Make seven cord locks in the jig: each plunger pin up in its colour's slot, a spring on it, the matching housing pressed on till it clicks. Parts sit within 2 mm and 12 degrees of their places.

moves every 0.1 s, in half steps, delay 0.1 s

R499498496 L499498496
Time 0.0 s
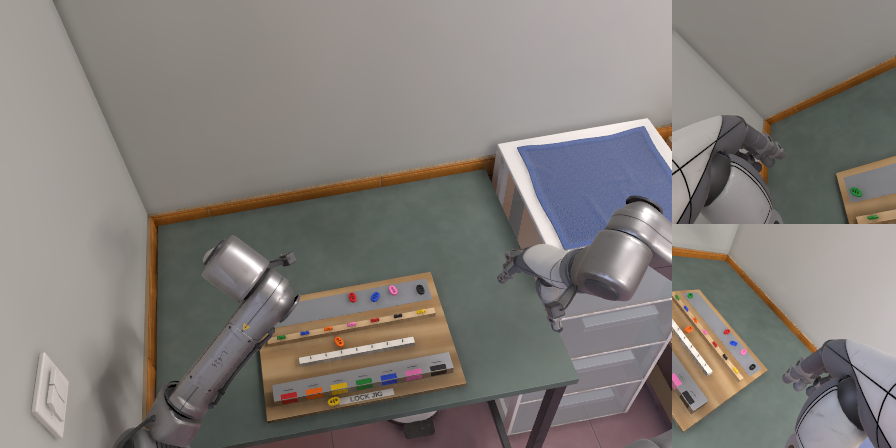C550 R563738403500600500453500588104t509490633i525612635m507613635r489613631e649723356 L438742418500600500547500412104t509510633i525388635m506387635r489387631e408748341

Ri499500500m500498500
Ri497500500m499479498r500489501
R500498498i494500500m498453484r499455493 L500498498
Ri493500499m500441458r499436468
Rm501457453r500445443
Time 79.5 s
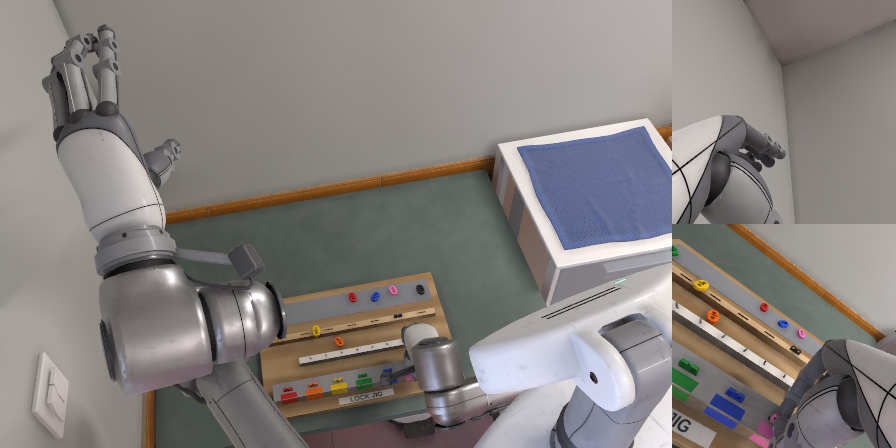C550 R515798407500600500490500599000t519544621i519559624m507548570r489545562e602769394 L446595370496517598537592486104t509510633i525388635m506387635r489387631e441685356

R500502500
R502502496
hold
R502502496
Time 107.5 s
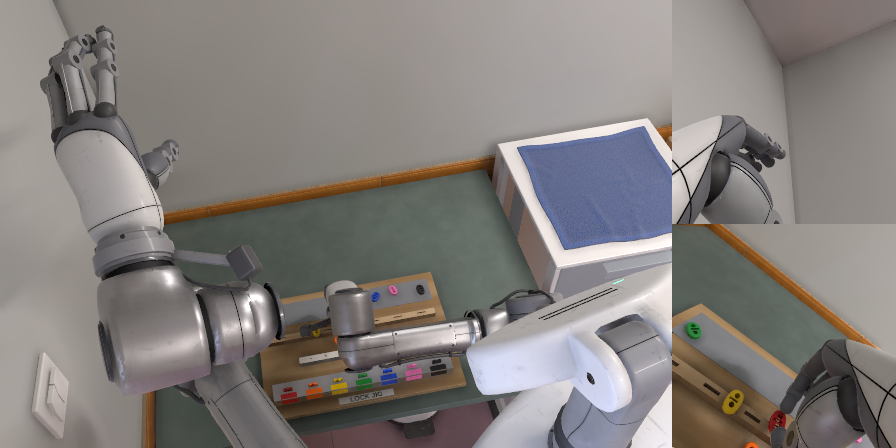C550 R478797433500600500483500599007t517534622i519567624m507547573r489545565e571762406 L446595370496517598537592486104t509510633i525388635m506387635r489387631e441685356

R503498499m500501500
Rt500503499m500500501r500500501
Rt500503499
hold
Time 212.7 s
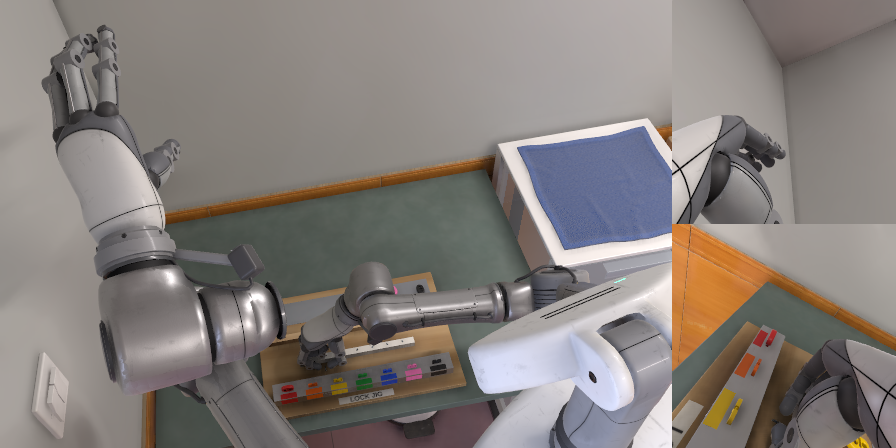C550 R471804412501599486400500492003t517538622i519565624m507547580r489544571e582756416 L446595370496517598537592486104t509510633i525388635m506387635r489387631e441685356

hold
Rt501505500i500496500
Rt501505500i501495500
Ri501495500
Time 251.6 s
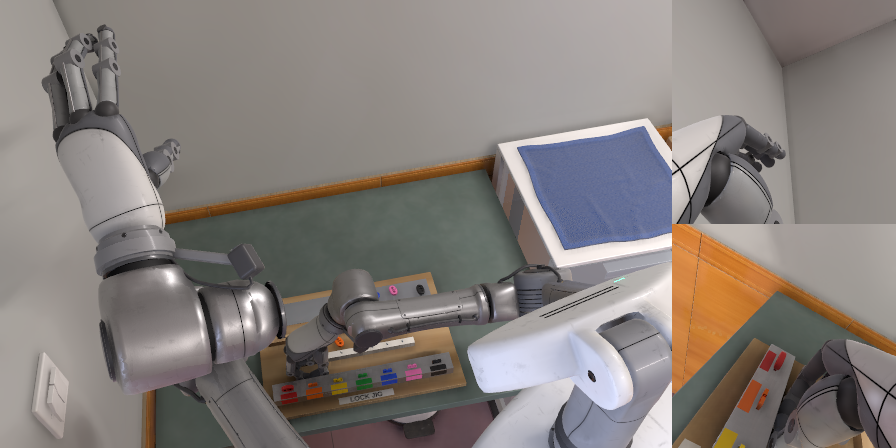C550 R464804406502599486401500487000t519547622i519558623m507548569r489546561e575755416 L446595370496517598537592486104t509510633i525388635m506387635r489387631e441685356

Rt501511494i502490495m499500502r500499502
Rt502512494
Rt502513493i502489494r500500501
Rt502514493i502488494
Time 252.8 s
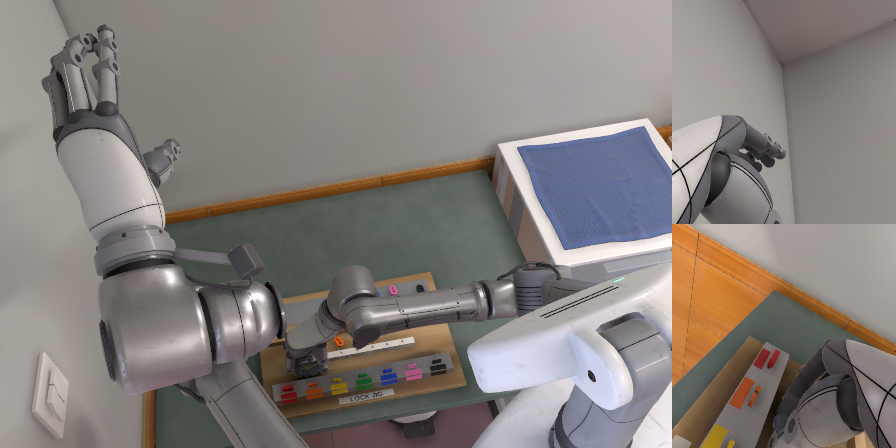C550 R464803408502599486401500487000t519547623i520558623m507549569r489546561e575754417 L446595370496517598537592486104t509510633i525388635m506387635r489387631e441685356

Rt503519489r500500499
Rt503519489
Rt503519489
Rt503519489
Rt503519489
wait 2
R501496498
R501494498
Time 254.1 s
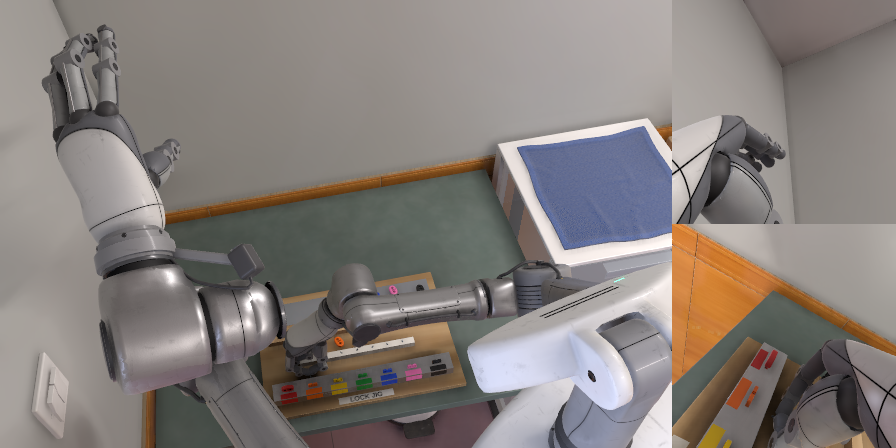C550 R463802409502599486401500487000t519547623i521558623m507549568r489546560e575754417 L446595370496517598537592486104t509510633i525388635m506387635r489387631e441685356

R501486498
R501476498
R501460498
R502454496508500501500
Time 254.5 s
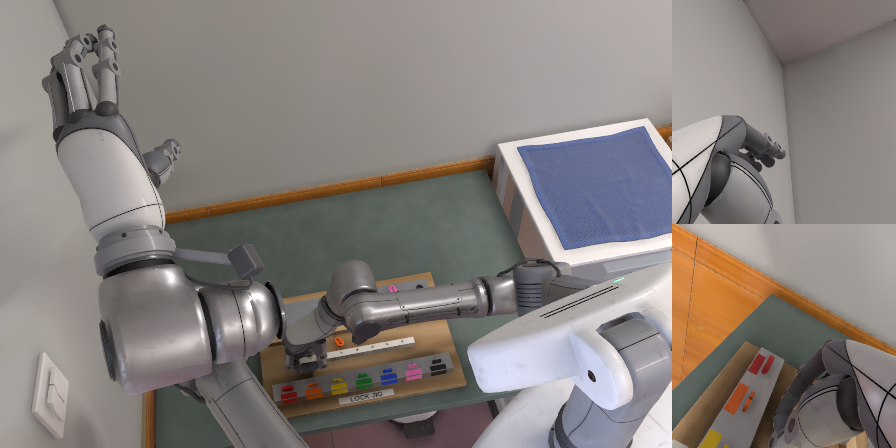C550 R463798409502599487401500487000t519547623i521558623m507549568r489546560e575753419 L446595370496517598537592486104t509510633i525388635m506387635r489387631e441685356

R502460490520500504500
R503476482539498505500
R504490474558498506500
R505498467572498510500
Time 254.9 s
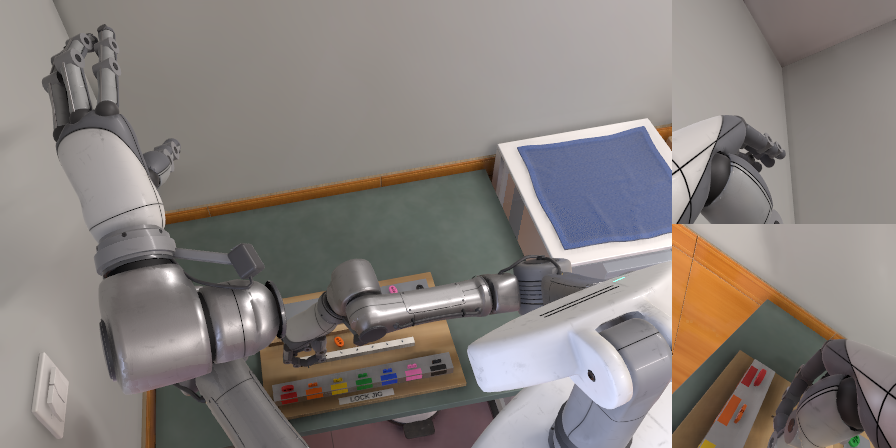C550 R464792408499600506401500486000t519547623i521558623m507549568r489546560e575754417 L446595370496517598537592486104t509510633i525388635m506387635r489387631e441685356

R505502466582498512500
R505504466585498513500
R507508466585498513500
R507508468580498511500
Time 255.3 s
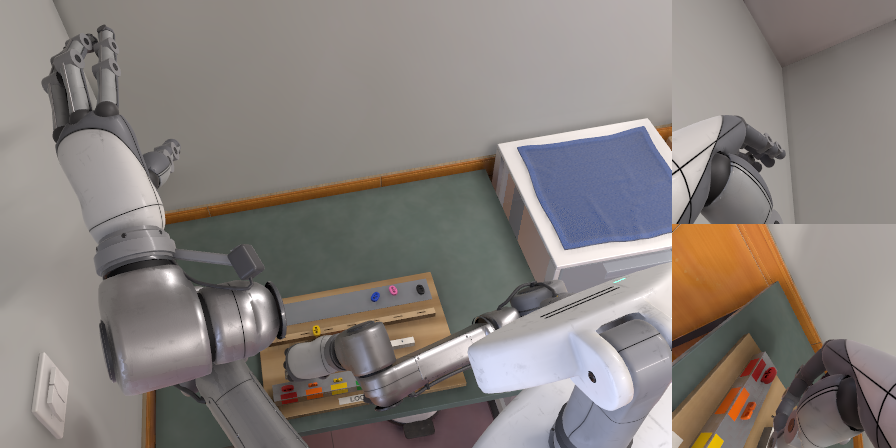C550 R464791403491580559401500486000t519547623i521558623m507549568r489546560e574762406 L446595370496517598537592486104t509510633i525388635m506387635r489387631e441685356

R505508472572496510500
R504508480555496507500
R505506489534498505500
R502502494518500503500
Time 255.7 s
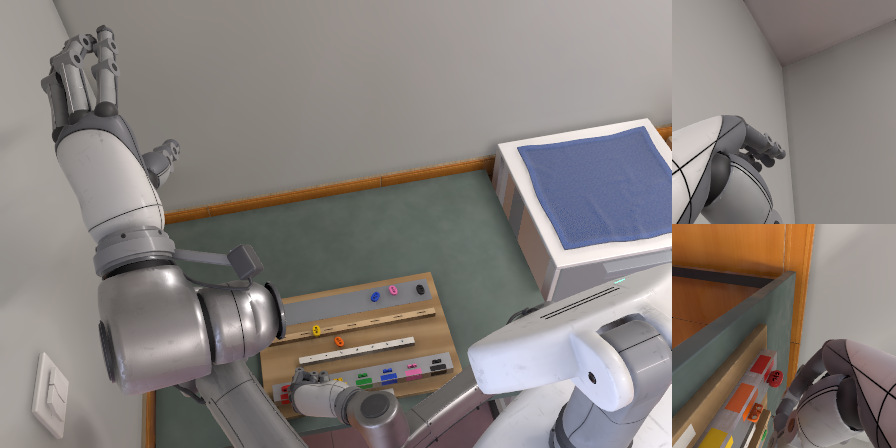C550 R465791400485545588401500484000t519547623i521558623m507549568r489546560e573766400 L446595370496517598537592486104t509510633i525388635m506387635r489387631e441685356

hold
hold
R503500499
Rt505520488i502484491
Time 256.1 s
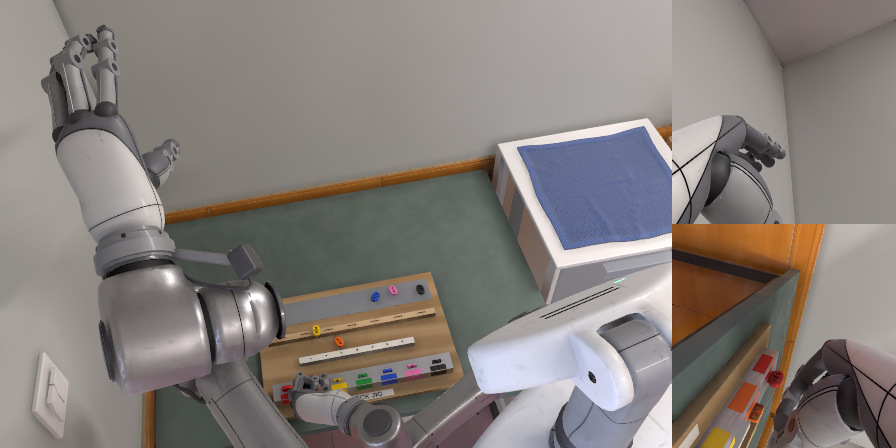C550 R465791400485540590401500484000t519547623i521558623m507549568r489546560e572766400 L446595370496517598537592486104t509510633i525388635m506387635r489387631e441685356

hold
hold
hold
R502500501
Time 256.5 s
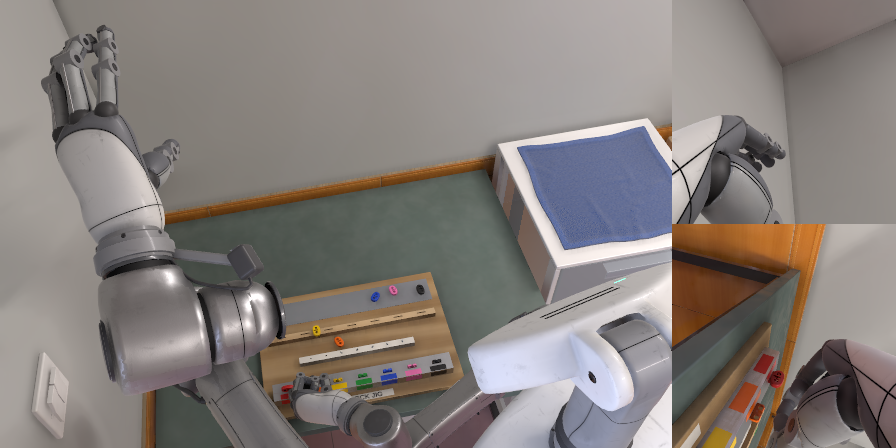C550 R465792399485540590401500484000t519547623i520558623m507549568r489546560e572766400 L446595370496517598537592486104t509510633i525388635m506387635r489387631e441685356

hold
R500498500
hold
hold
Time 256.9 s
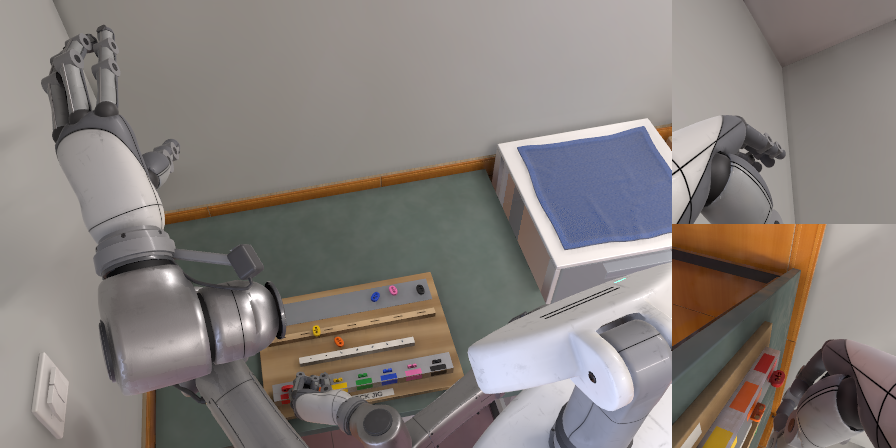C550 R465792400485540590401500484000t519547623i520558623m507549568r489546560e572766400 L446595370496517598537592486104t509510633i525388635m506387635r489387631e441685356

R503500499503500499500
R503500497506500500500
R504502495513500501500
R504504495517500500500
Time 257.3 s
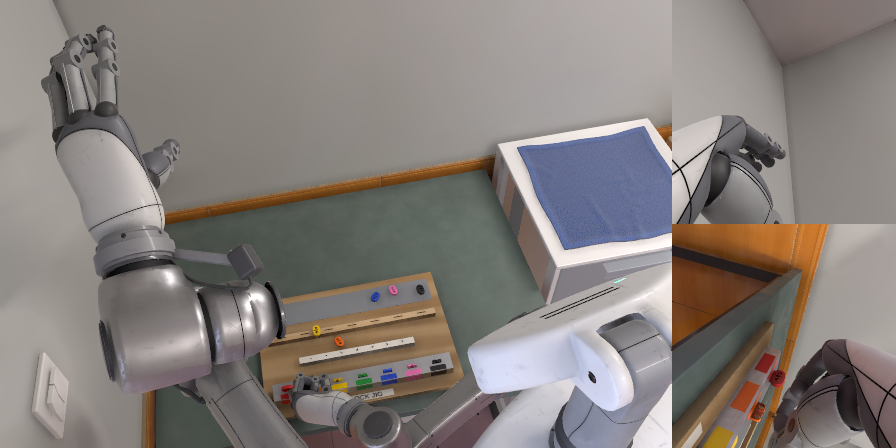C550 R465792399485536592401501484000t519547623i520558623m507549568r489546560e572766399 L446595370496517598537592486104t509510633i525388635m506387635r489387631e441685356

R503504497515500500500
R503504497508500501500
R503504497504500502500
R501504498
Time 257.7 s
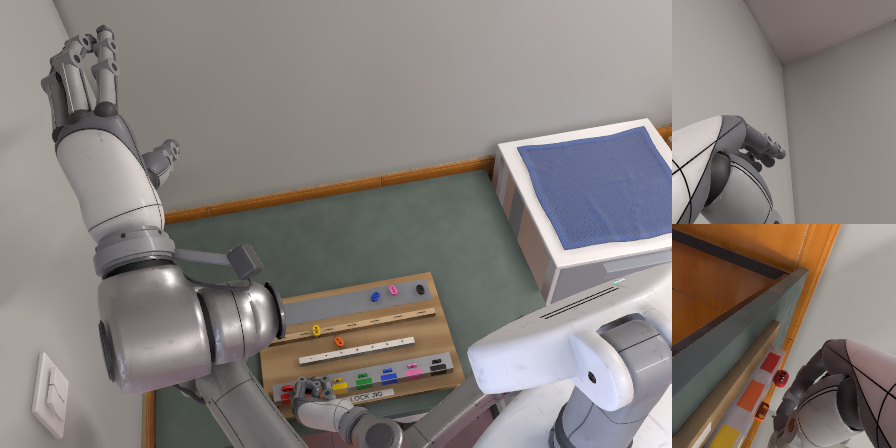C550 R466793399485529594401502484000t519547623i520558623m507549568r489546560e572766398 L446595370496517598537592486104t509510633i525388635m506387635r489387631e441685356

R501502498
R501502498
R503502499t506520488i503485492
R503502499
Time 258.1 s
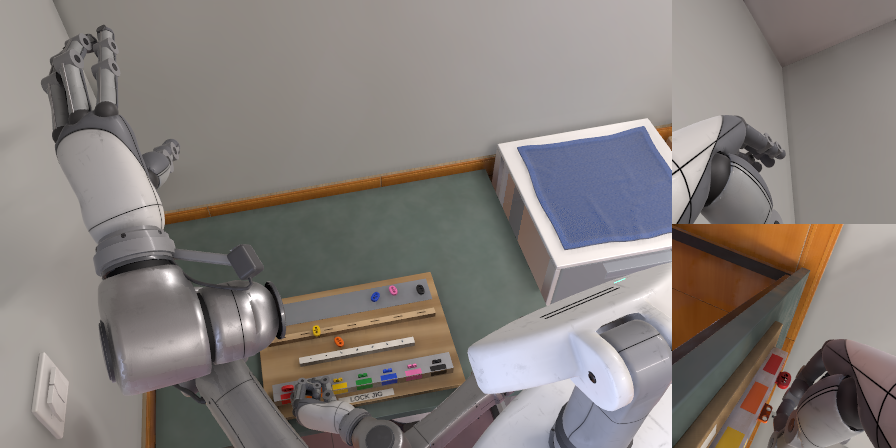C550 R466794399485529594401501484000t519547623i519558623m507549568r489546560e572766398 L446595370496517598537592486104t509510633i525388635m506387635r489387631e441685356

R503502499t506520488i503486492
R501502498t505516490i502490495
Rt505512493i501494497m500499501r500500501
Rt503508496i500496499m500499503r500499502
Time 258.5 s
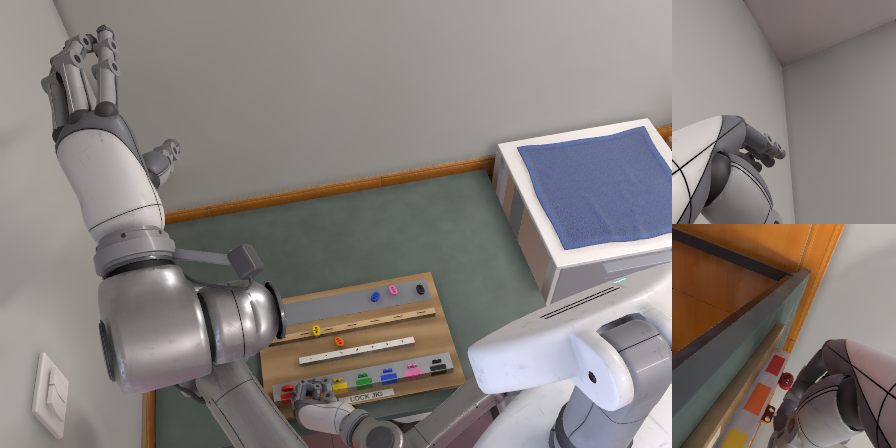C550 R466794399485529594401502484000t519547623i519558623m507549568r489546560e572767398 L446595370496517598537592486104t509510633i525388635m506387635r489387631e441685356

Rt502505497i500498499m500499504r500498504
Rt502506497m500499505r500498504
Rt503507496i501496498
Rt503507496
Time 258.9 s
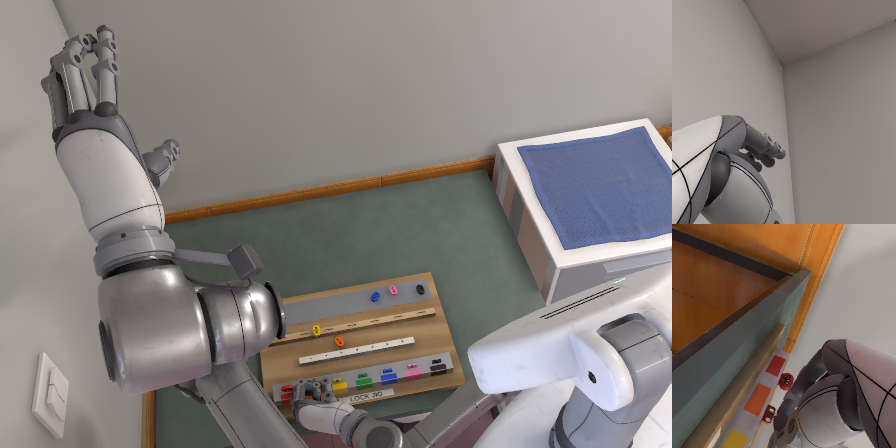C550 R466794399485529594401501484000t519547622i519558623m507547573r489544565e572767398 L446595370496517598537592486104t509510633i525388635m506387635r489387631e441685356

Rt503508496i501495498
Rt503509495i501494497
hold
Rt503510494i501492497m500501499
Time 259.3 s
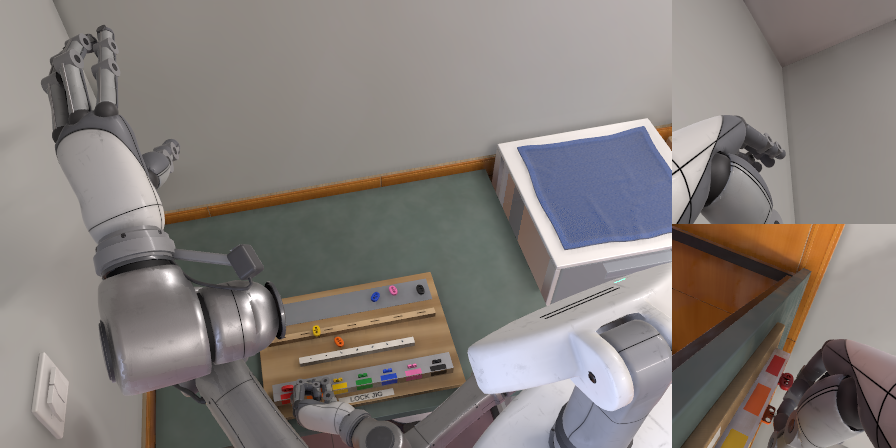C550 R466794399485529594401501484000t519547622i520558623m507547574r489544565e572767398 L446595370496517598537592486104t509510633i525388635m506387635r489387631e441685356

R503496499
Rt503512493i502491496r500501499
R500496500
Rt503514492i502490495m500500499r500501498
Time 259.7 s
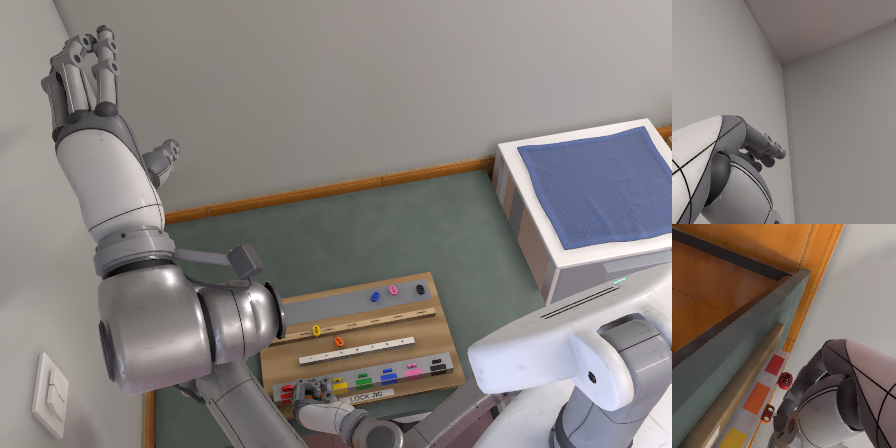C550 R466794399485529594401501484000t519547622i520558623m507548572r489545564e572767398 L446595370496517598537592486104t509510633i525388635m506387635r489387631e441685356

hold
R503498499t503515491i501488494m500500498
hold
Rt504517490i502487493r500500499
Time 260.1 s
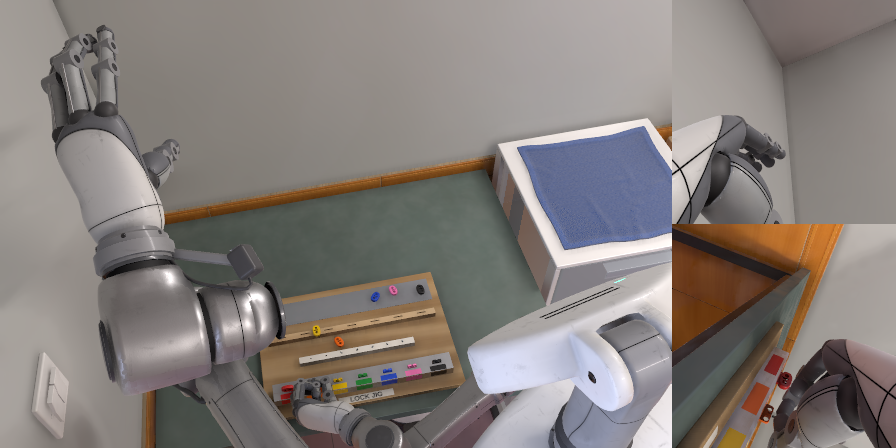C550 R466794399485529594401501484000t519547622i519558623m507548571r489545563e572767398 L446595370496517598537592486104t509510633i525388635m506387635r489387631e441685356

hold
Rt504518490i503486493m500501499r500501498
Rt504519489i503486492m500501498
R503500499
Rt504520488i503485491
hold
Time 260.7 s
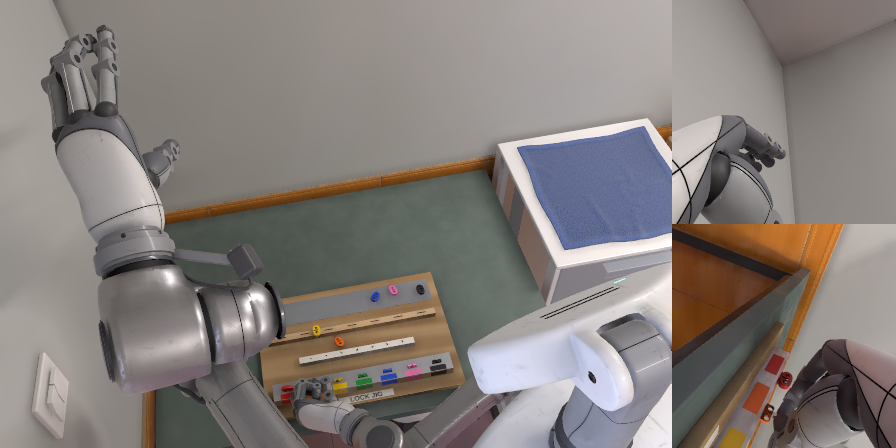C550 R466794399485529594401501484000t519547623i519558623m507549569r489546561e572767398 L446595370496517598537592486104t509510633i525388635m506387635r489387631e441685356

hold
hold
hold
R503500499
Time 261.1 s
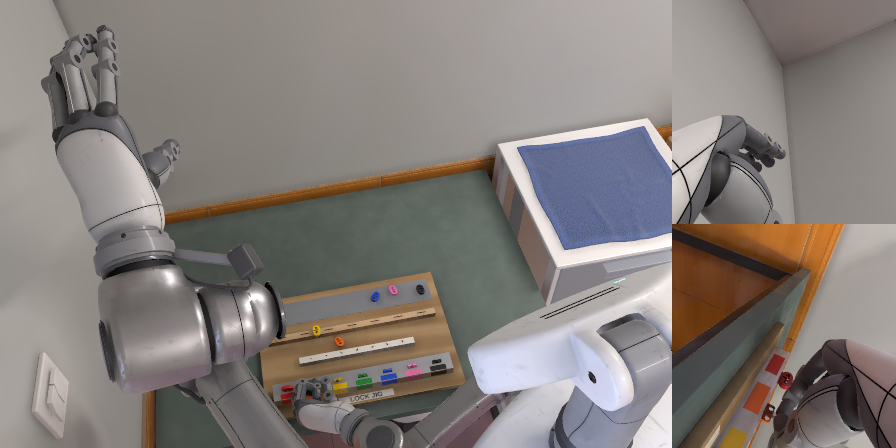C550 R466794399485529594401502484000t519547622i520558623m507549569r489546561e572767398 L446595370496517598537592486104t509510633i525388635m506387635r489387631e441685356

hold
R503502499
hold
R501500498
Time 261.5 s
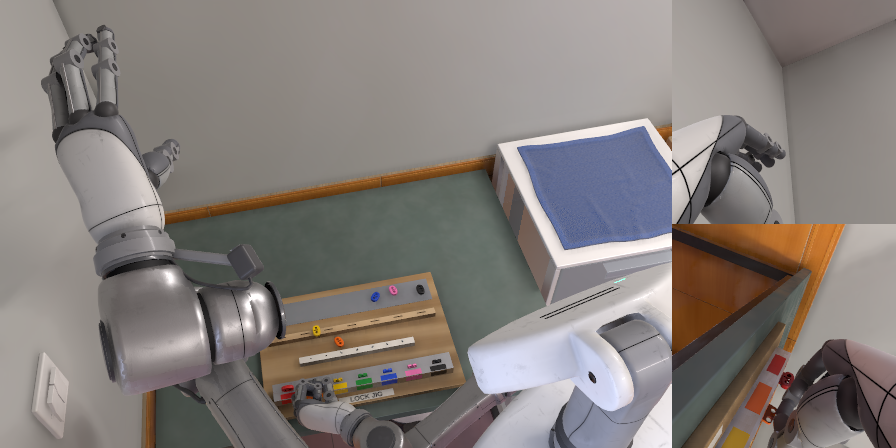C550 R466795399485529594401502484000t519547622i520558623m507549569r489546561e572767398 L446595370496517598537592486104t509510633i525388635m506387635r489387631e441685356

Re493496506
hold
hold
hold
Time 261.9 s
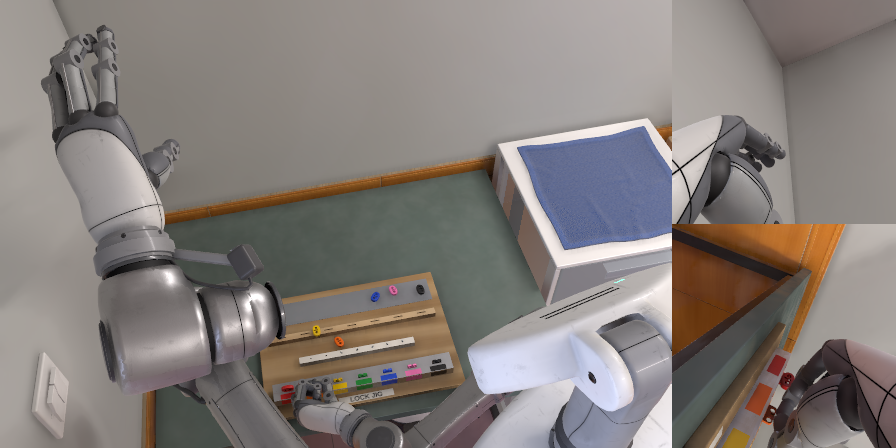C550 R466795399485529594401501484000t519547622i520558623m507549569r489546561e571766399 L446595370496517598537592486104t509510633i525388635m506387635r489387631e441685356

hold
R503496499
hold
R501496498
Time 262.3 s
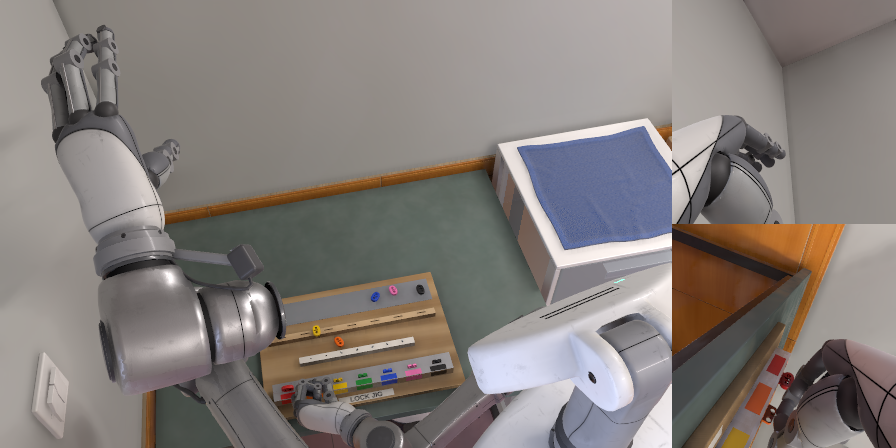C550 R466794399485529594401501484000t519547622i520558623m507549569r489546561e572766399 L446595370496517598537592486104t509510633i525388635m506387635r489387631e441685356

R501496498
hold
hold
hold
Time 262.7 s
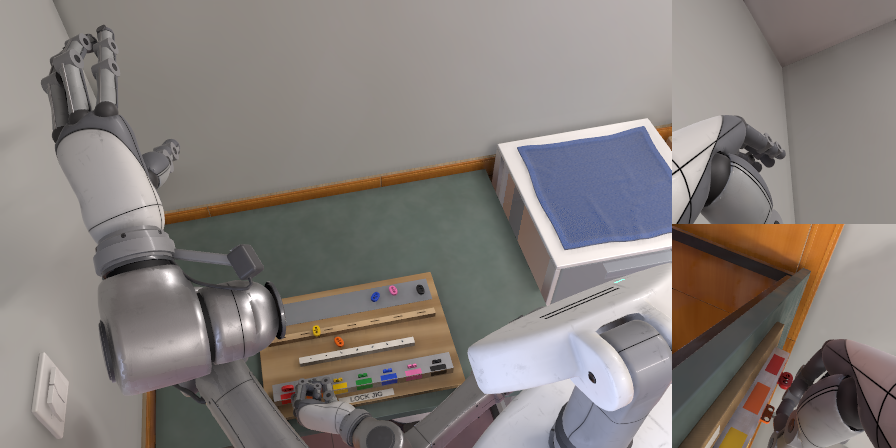C550 R466794399485529594401501484000t519547622i520558623m507549569r489546561e571766399 L446595370496517598537592486104t509510633i525388635m506387635r489387631e441685356

hold
R502500501
R502502501
R501502498t505520488i502485492m500500499r500500499
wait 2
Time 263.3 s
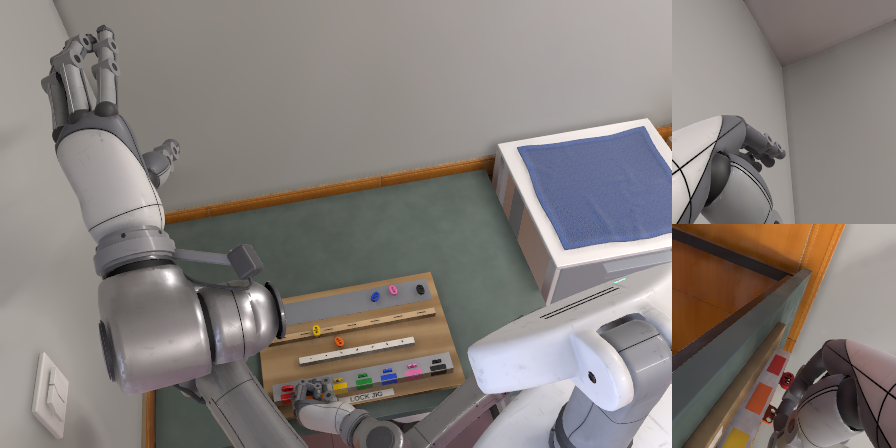C550 R466795399485529594401501484000t519547623i520558623m507549568r489546560e571766398 L446595370496517598537592486104t509510633i525388635m506387635r489387631e441685356

hold
Rt506520488
R503498497t506520487
Rt506520487
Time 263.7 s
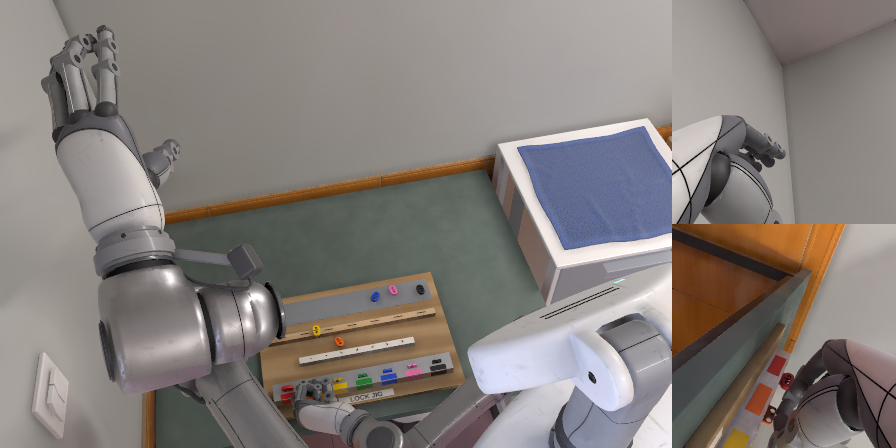C550 R466795399485529594401501484000t519547623i520558623m507549568r489546560e572766398 L446595370496517598537592486104t509510633i525388635m506387635r489387631e441685356

R502498496t506520487
Rt506520487
Rt506521487
Rt506521487
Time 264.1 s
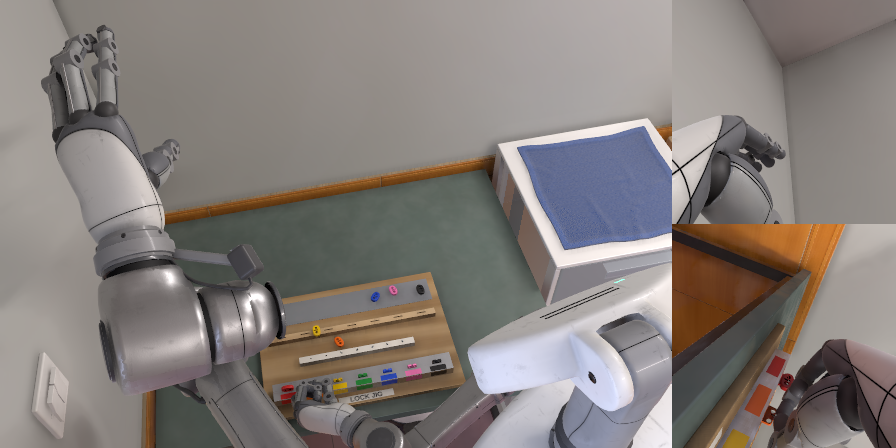C550 R466795399485529594401502484000t519547623i520558623m507549568r489546560e571766398 L446595370496517598537592486104t509510633i525388635m506387635r489387631e441685356

Rt506521487
Rt506521487
Rt506521487
R502500501t506521487
Rt506521487
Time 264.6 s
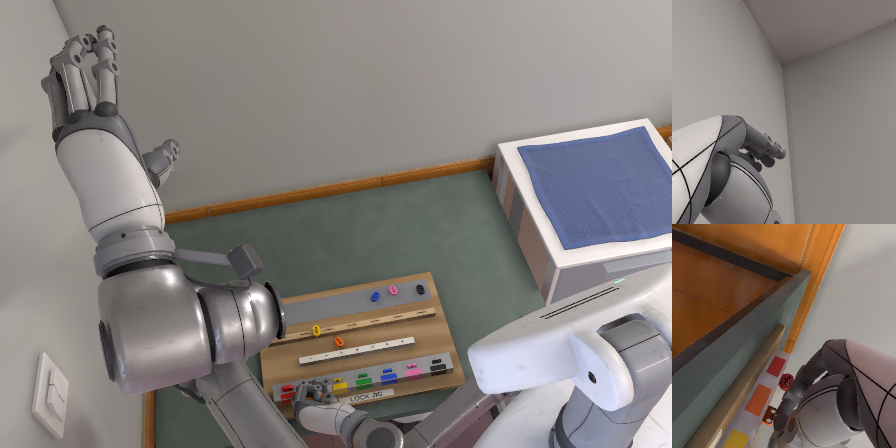C550 R466795399485529594401501484000t519547623i520558623m507549568r489546560e572766398 L446595370496517598537592486104t509510633i525388635m506387635r489387631e441685356

Rt506521487
R500498500t506521487
Rt506521487
Rt506521487i502486492
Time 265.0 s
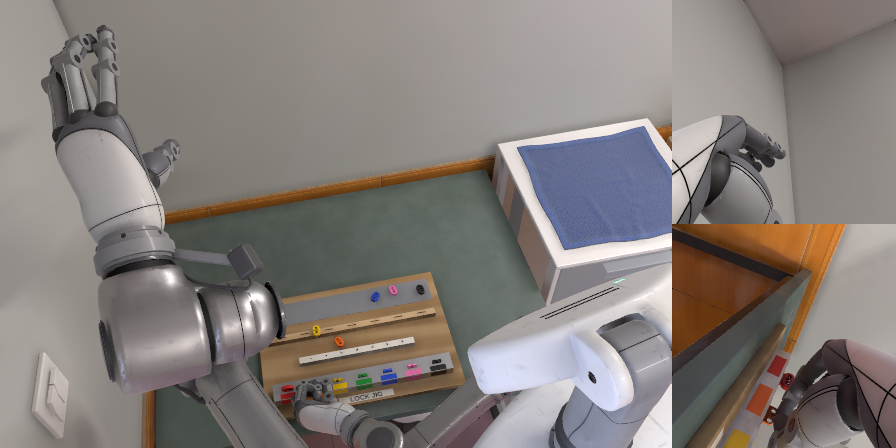C550 R466795399485529594401501484000t519547623i520558623m507549568r489546560e571766398 L446595370496517598537592486104t509510633i525388635m506387635r489387631e441685356

Rt506521487
R503498499t505516491i501489495
Rt502506497i501496498
Rt500499500i501500500
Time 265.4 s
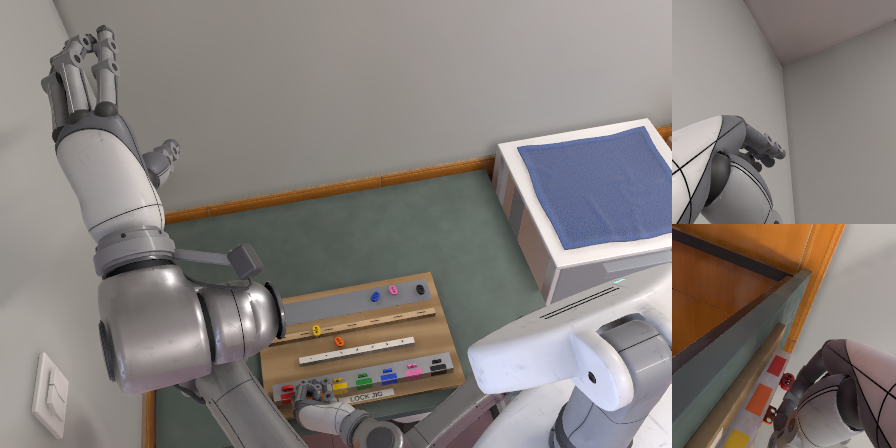C550 R466795399485529594401501484000t519547623i520558623m507549568r489546560e572766398 L446595370496517598537592486104t509510633i525388635m506387635r489387631e441685356

Ri501501500
Rt500499500i500501500
Rt500498500i500502500
Rt499494500i499504500m500499504r500499504
